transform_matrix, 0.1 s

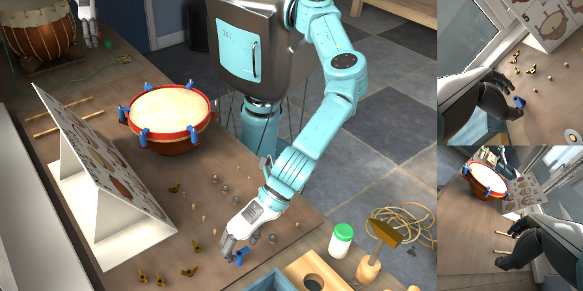R 499 -330 211, 0 0 -100, 62 79 0, 60, tips 15 9 124, 21 84 125, 4 84 125. L 674 494 65, 1 0 -100, -98 17 -1, 44, tips 16 -17 125, 24 -76 125, 6 -76 126. Base. Camera 1046 800 790, -52 -53 -67, -71 71 -1
right matrix: -0.785 0.619 -0.002 0.499 0.619 0.785 -0.001 -0.330 0.001 -0.003 -1.000 0.211; gripper: 0.060; thumb: 0.015 0.009 0.124; index: 0.021 0.084 0.125; middle: 0.004 0.084 0.125
left matrix: -0.175 -0.985 0.008 0.674 -0.985 0.175 0.000 0.494 -0.002 -0.008 -1.000 0.065; gripper: 0.044; thumb: 0.016 -0.017 0.125; index: 0.024 -0.076 0.125; middle: 0.006 -0.076 0.126
base: 0.000 0.000 0.000

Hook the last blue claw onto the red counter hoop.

right matrix: -0.785 0.619 -0.002 0.499 0.619 0.785 -0.001 -0.330 0.001 -0.002 -1.000 0.212; index: 0.021 0.083 0.125; middle: 0.004 0.085 0.125
left matrix: -0.175 -0.985 0.008 0.674 -0.985 0.175 0.000 0.494 -0.002 -0.008 -1.000 0.054
